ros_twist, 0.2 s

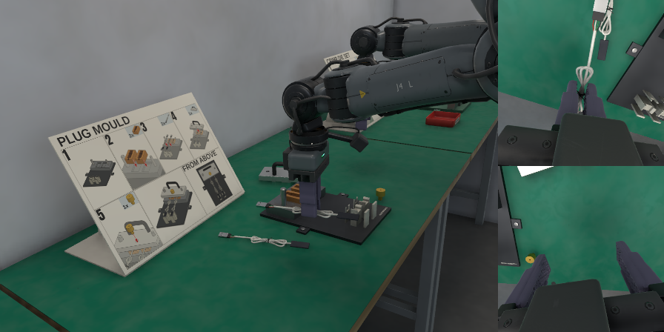R 280 -260 162, 0 0 -100, 28 -96 0, 92. L 201 179 113, -2 0 -100, 20 -98 0, 13. Base. Camera -152 824 489, 57 -74 -36, -81 -59 -6

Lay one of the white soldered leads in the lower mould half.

right_twist: {linear: {x: 0.000, y: 0.000, z: 0.000}, angular: {x: 0.00, y: 0.00, z: 0.00}}
right_gripper: {position: 0.092}
left_twist: {linear: {x: 0.056, y: -0.220, z: 0.002}, angular: {x: 0.00, y: 0.07, z: -0.33}}
left_gripper: {position: 0.000}
cmd_vel: {linear: {x: 0.000, y: 0.000}, angular: {z: 0.00}}
